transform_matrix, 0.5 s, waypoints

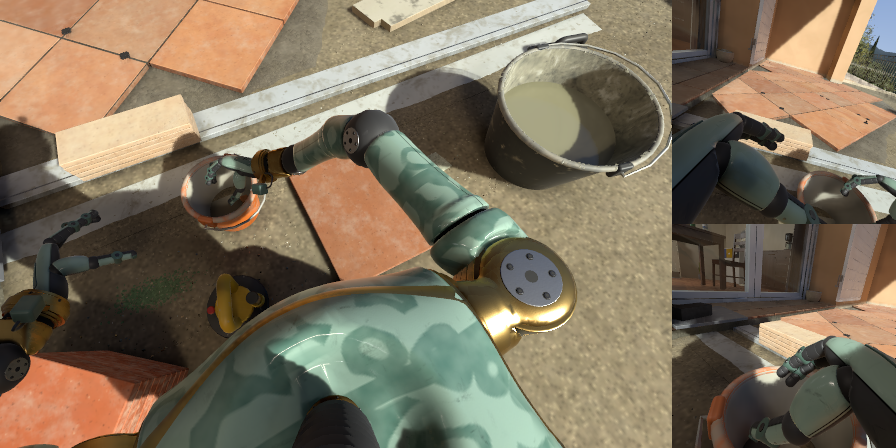R 482 66 162, -10 68 -72, 91 36 21, 49, tips 13 8 105, 18 70 106, 3 70 105. L 397 230 292, 36 -79 -49, -91 -40 -2, 81, tips 13 10 103, 18 -89 104, 3 -89 105. Camera 104 -23 738, 32 -16 -93, -44 -90 0
right matrix: -0.400 0.911 -0.100 0.482 0.638 0.355 0.683 0.066 0.657 0.210 -0.724 0.162; gripper: 0.049; thumb: 0.013 0.008 0.105; index: 0.018 0.070 0.106; middle: 0.003 0.070 0.105
left matrix: 0.184 -0.915 0.360 0.397 -0.454 -0.404 -0.794 0.230 0.872 -0.018 -0.490 0.292; gripper: 0.081; thumb: 0.013 0.010 0.103; index: 0.018 -0.089 0.104; middle: 0.003 -0.089 0.105

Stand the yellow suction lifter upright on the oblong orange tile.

right matrix: -0.758 0.520 -0.394 0.358 0.266 0.797 0.542 0.100 0.596 0.306 -0.743 0.166; gripper: 0.052; thumb: 0.013 0.007 0.105; index: 0.018 0.071 0.106; middle: 0.003 0.071 0.105
left matrix: 0.183 -0.915 0.361 0.397 -0.455 -0.404 -0.793 0.230 0.871 -0.019 -0.490 0.292
